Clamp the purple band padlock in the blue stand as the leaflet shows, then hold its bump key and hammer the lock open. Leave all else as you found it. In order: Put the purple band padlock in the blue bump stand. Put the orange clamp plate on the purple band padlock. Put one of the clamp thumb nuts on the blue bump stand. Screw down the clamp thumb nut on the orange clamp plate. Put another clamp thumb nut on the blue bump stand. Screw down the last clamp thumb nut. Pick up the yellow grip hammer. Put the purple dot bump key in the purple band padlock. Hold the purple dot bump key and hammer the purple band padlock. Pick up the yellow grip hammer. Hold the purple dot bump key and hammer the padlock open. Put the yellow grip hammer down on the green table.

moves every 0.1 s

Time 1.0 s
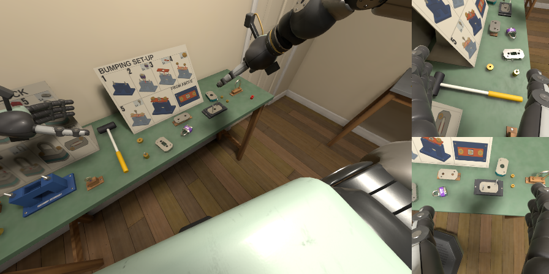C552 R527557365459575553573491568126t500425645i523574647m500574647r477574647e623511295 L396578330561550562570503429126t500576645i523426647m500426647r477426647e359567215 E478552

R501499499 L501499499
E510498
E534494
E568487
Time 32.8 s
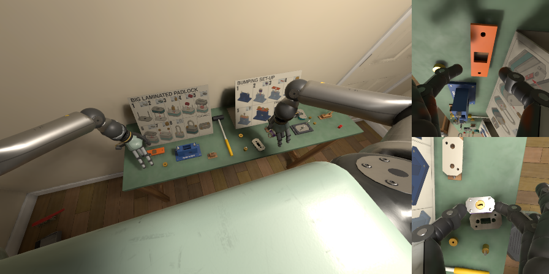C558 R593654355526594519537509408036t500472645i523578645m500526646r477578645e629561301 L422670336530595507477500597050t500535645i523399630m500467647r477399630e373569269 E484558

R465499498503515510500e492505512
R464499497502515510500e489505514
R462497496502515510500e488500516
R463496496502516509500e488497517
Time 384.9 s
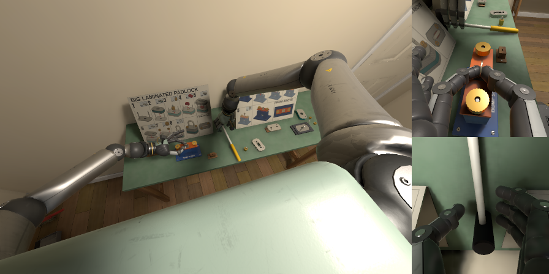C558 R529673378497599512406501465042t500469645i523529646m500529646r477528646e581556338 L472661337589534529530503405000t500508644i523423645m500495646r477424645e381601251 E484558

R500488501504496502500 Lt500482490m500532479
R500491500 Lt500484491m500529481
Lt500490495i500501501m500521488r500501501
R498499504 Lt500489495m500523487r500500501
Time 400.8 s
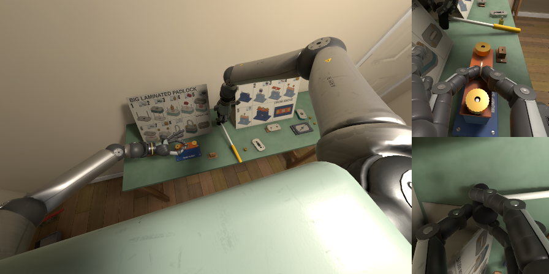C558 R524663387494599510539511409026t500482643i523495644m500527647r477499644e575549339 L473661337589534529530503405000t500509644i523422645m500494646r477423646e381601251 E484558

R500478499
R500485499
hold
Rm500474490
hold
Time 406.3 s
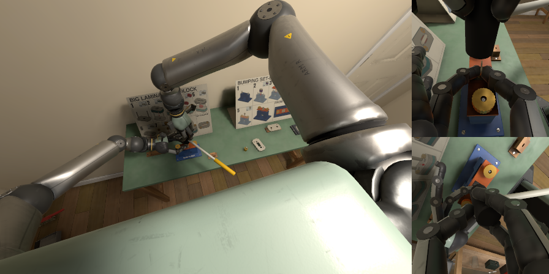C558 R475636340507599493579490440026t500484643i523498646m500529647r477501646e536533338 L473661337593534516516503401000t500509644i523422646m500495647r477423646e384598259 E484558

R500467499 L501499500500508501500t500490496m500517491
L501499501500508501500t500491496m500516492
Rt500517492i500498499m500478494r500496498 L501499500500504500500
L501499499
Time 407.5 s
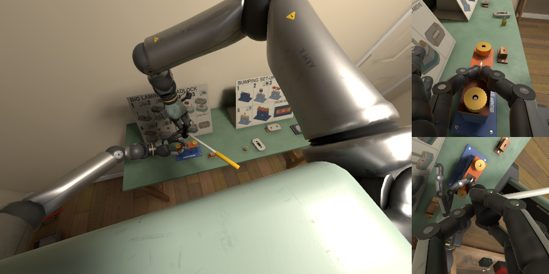C558 R475623340517598487578479442027t500484642i523495644m500529648r477498644e530522334 L473661337589534531531503405000t500508644i523422646m500494647r477423646e381601250 E484558

R504489501 L502500503500518500500t500485492m500528482
R502507501 L501499502500514500500t500483491m500531480
R501530499 L500499500t500485492m500528482
R502567497t500517492i500499500m500477493r500499500 Lt500483491m500530481
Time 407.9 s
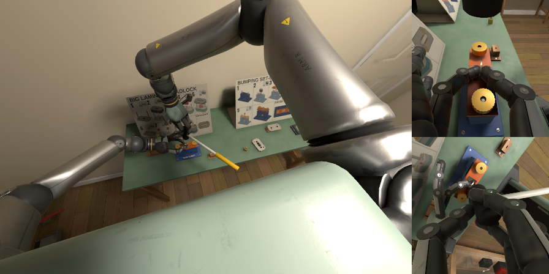C558 R475631340517598486578478442027t500484642i523495644m500529648r477498644e529524333 L472661337593534516516503401000t500508644i523422646m500495647r477423646e383598259 E484558

R502581497 Lt500488494m500523487
R502516498 Lt500492496i500501500m500518490r500501500
R500442499501500500500t500514494i500493496m500477495r500495497e508462495 L501499499500501500500t500493497m500517492
R500447499e507466495 L501499500500505500500
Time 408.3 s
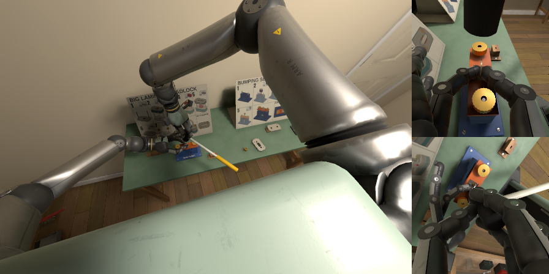C558 R475631340517598487578479441027t500488641i523494644m500532648r477498644e528528334 L473661337593534515515503401000t500509644i523423646m500494647r477424646e384598260 E484558

R501487498t500513495i500495497e500493498 L501499500500509500500r500499500
R502507499t500514494i500498499m500476494r500498499e497505500 L501499501500507500500m500517491
Ri500500499
hold
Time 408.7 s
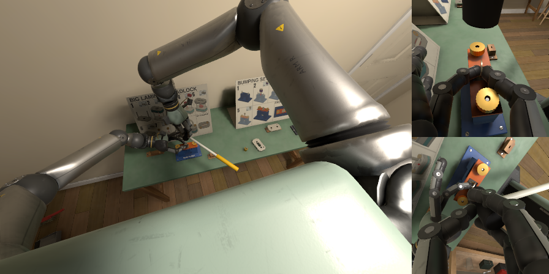C558 R475632340517598487578478441027t500487641i523493643m500532648r477497643e528527333 L473661337594534508507503400000t500509644i523423646m500495647r477423646e386596265 E484558

Lt500490495i500499500m500517490
Ri500500501 Lt500491496m500516492
hold
R506498501 L502499498500496500500
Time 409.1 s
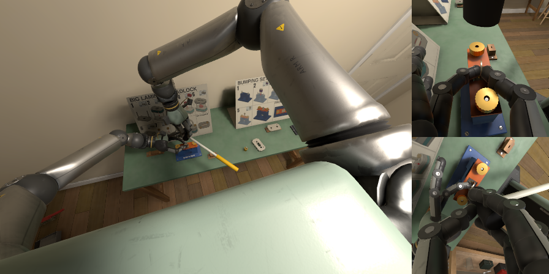C558 R475632340517598487578478441027t500487641i523494644m500532648r477497643e528526334 L473661337594534509508503400000t500509644i523422645m500495647r477423646e386596266 E484558

R515497503 L502500497500490500500
R525496505500501500500 L501499496500486501500
R532496508500502500500t500515493r500499500 L502499496500485501500t500490495m500518490
R535499514500504500500 L502499497501489500500t500488494m500521488r500499499
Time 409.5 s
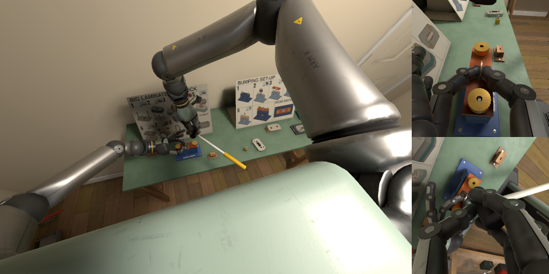C558 R486631344517598487577479440027t500487641i523494644m500532648r477497644e537525336 L473661337590535527527503404000t500509644i523422646m500494647r477423646e382600254 E484558

R538505521499507499500 Lt500486493i500500499m500524486
R536510526499510498500 Lt500484492m500527483
R535515530500513498500 Lt500483491m500530480
R533517532500515498500 Lt500488494i500501500m500523487r500501501
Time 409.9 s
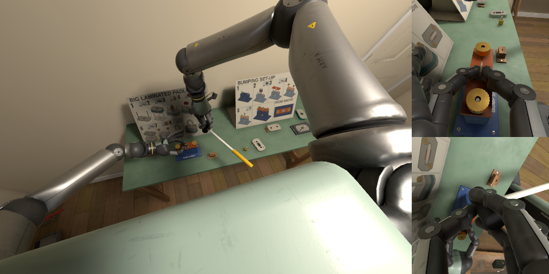C558 R501637356516597483565477428027t500487641i523494644m500532648r477498644e548528339 L473661337590534529529504404000t500508644i523423645m500495646r477422645e381601251 E484558

R534518532500515498500 L501499498500499500500t500492497i500501501m500516492r500502501
R533517532501515498500 Lr500501501
R533517532501515499500 L501499499500500500500
R531518531500514499500t500515492i500501500r500499499e503518503 Li500499500
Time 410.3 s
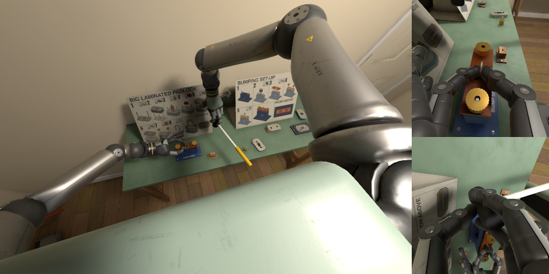C558 R515645370513597480547476415027t500487641i523494644m500532648r477498644e554535341 L473661337589534529530504405000t500509644i523423646m500495647r477423646e381601251 E484558

R530520532500514498500e498524504
R525523529501512498500e492531503
R518526524500509499500
R511528519500505499500
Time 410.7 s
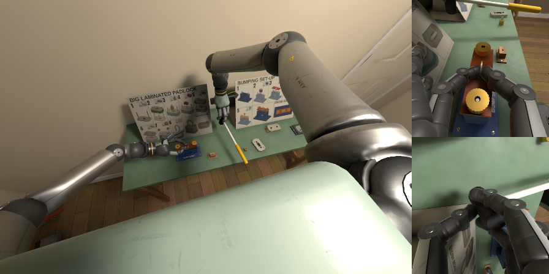C558 R525656383512597477532475409027t500488641i523495644m500533648r477498644e551547341 L472661337589534529530504405000t500509644i523422645m500495647r477423646e381601251 E484558

R505528515501503499500
R501526511e471538492
R500522507
R500519505500500500500
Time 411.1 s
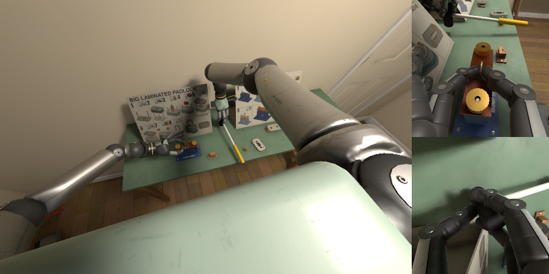C558 R525667388512597478530475408027t500488641i523496644m500533648r477498644e541561339 L473661337589534529530504405000t500509644i523422645m500495647r477423646e381601251 E484558

R500514504
R500508501
hold
R502499497
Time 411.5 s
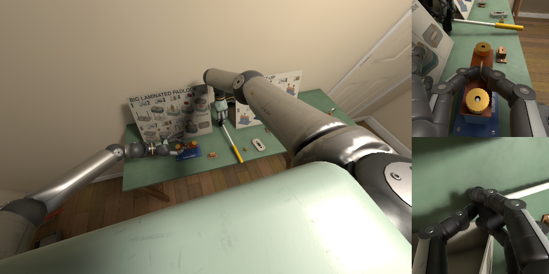C558 R525670390512597478530475408027t500488641i523496644m500533648r477498644e535569336 L473661337589534529530504405000t500509644i523422645m500495647r477423646e381601251 E484558

hold
hold
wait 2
R502498495
R501497494t500515492i500501501m500475493r500499500 L502499499
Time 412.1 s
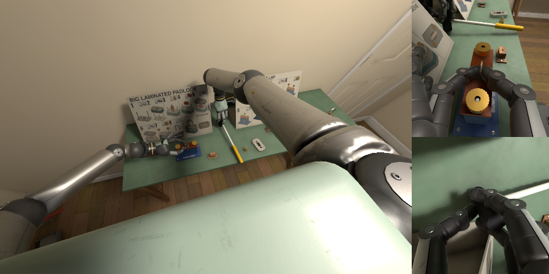C558 R525670389512597478530476408027t500488641i523496644m500533648r477498644e535568336 L473661337589534529530504405000t500509644i523422645m500495647r477423646e381601251 E484558

hold
R502498496 Lt500491496m500517491r500499499
Lt500489495m500520489
Lt500490495i500501500m500519490r500500499
R502501497 Lt500492496m500516491
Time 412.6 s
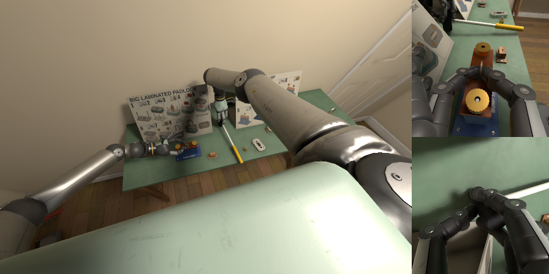C558 R525670389512597478530476408027t500488641i523497645m500533648r477499644e536568337 L473661337589534529530504405000t500508644i523423646m500494647r477423645e381601251 E484558

R502503498 Lt500490496m500519490
R501503498 Lt500488494i500499500m500522487
R501502497 Lt500486493m500525485r500499500
Lt500485493m500527484
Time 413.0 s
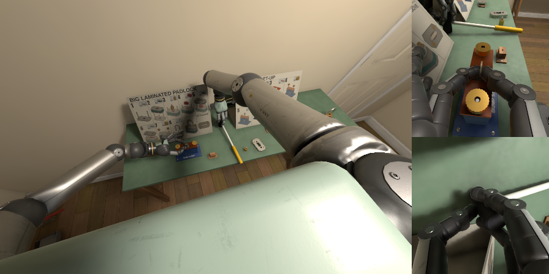C558 R525672389512597478530475408027t500488641i523497645m500533648r477499644e534570336 L473661337589534529530504405000t500508644i523422645m500495647r477422645e381601251 E484558

Lt500491496i500501500m500518490r500501501
Lt500492496m500517491r500501501
Lt500490495m500520489
Lt500487494m500525486
Lt500488495m500522488
R502495495 Lt500492497m500516492
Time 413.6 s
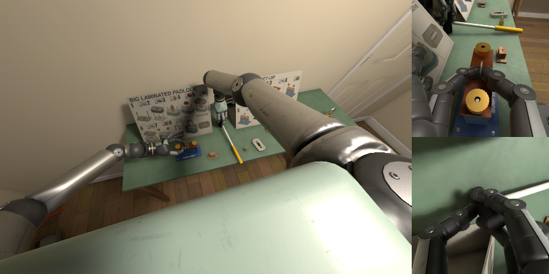C558 R525672389512597478530475408027t500488641i523497645m500533648r477499644e534570336 L473661337589534529530504405000t500508644i523423645m500495647r477423646e381601251 E484558

R502492494e505494502
R502493495e502496501 Lt500490495m500520489
Re499501498 Lt500487494m500523487
Re497503497 Lt500485492i500499500m500526484
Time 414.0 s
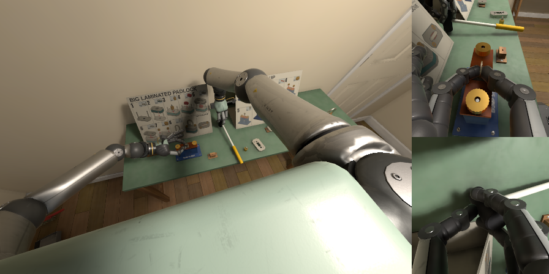C558 R525671389512597478530476408027t500488641i523497645m500533648r477499644e536568337 L473661337589534529530504405000t500508644i523423645m500495647r477423646e381601251 E484558

Re497504497 Lt500488494m500523487
R501498496 Lt500486493m500526484
hold
R502498496500500501500t500511495m500482496r500499500 Lt500485492m500527483
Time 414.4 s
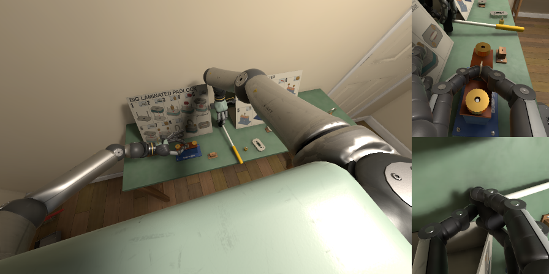C558 R525671389512597478530475408027t500488641i523497645m500533648r477499644e536568337 L473661337589534529530504405000t500508644i523422645m500495647r477423646e381601251 E484558

Rt500503499m500494499 Lt500491496i500501500m500519490r500501500
Rt500499500m500500501r500501500 Lt500493497m500516492
Ri500501500m500501500 Lt500491496m500518490r500499500
Rt500499500i500502500r500501500 Lt500489495m500522488
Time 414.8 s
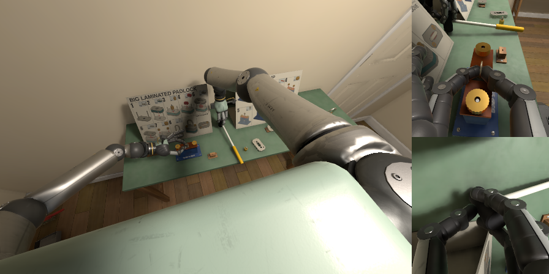C558 R525671388511597478531476408030t500487641i523497645m500535649r477500645e537567337 L473661337589534529530504405000t500509644i523423645m500494647r477423646e381601251 E484558

Rt500499500i500502500r500501500 Lt500491496m500519490
Rt500496500i500505500m500502499r500504499 Lt500492497m500516492
Rt500489502i500510500m500505499r500510500 Lr500499499
Rt500483503i500519501m500508498r500519501 Lt500491496m500518490
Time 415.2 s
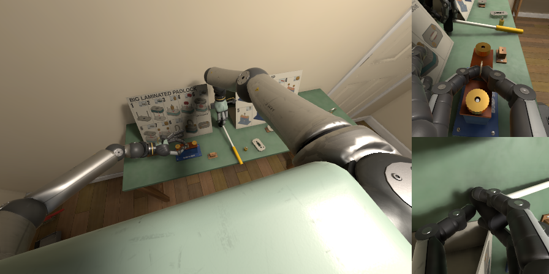C558 R525671388511597478530476408038t500483641i523500644m500539648r477503644e537567337 L473661337589534529530504405000t500509644i523423645m500494647r477422646e381601251 E484558

Rt500482503i500525501m500510498r500526501 Lt500488495i500499500m500521488
Rt500483502i500532500m500510498r500533500 Lt500486493m500525485r500501500
Ri500536498m500506498r500529499 Lt500492496i500501500m500516491
Rt500494501i500532498m500500499r500526498 Li500501500
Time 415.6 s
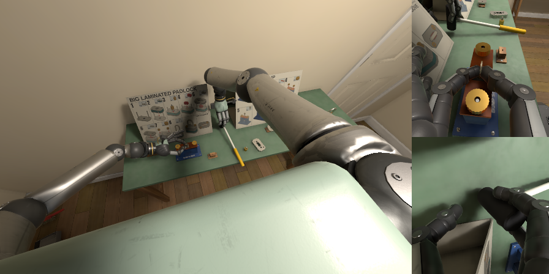C558 R525671388511597478530476408071t500464644i523532645m500553645r477535645e537567337 L473661337589534529530504405000t500508644i523422645m500494647r477423645e381601251 E484558

Rt500499501i500517499m500497501r500511500
Ri500497502m500495501r500495502
Rt500502500i500488503m500494501r500489502
Ri500488503m500495501r500489502
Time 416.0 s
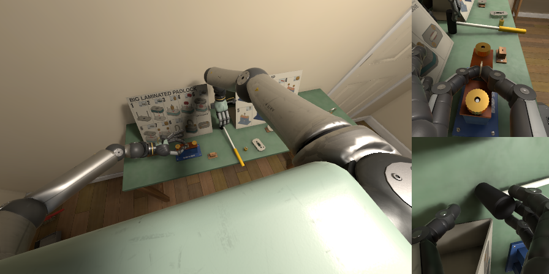C558 R525670388511597478530476408068t500463645i523542645m500550646r477540646e537567337 L473661337589534529530504405000t500508644i523423645m500494646r477423645e381601251 E484558

Ri500492501m500496501
hold
hold
Rm500499500
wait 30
